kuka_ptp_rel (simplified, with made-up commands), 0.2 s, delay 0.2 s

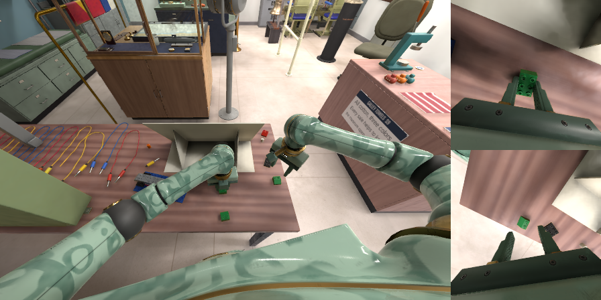R joints 40 59 -52 120 99 -111 -33, 371 -291 112, 0 0 -100, 87 50 0, 49. L joints 46 -4 -71 75 76 -114 -80, 385 -65 20, -1 1 -100, -10 -99 -1, 30. Torso joints 383. Base. Camera 124 -17 613, 60 -14 -79, -23 -97 0

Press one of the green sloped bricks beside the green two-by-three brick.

R: PTP_REL {A1 -0.33, A2 -0.44, A3 -0.29, A4 0.82, A5 -1.00, A6 -0.03, A7 -1.17}
L: PTP_REL {A1 0.69, A2 2.80, A3 1.75, A4 5.00, A5 4.04, A6 -4.78, A7 10.46}
L: GRIP(20.2)
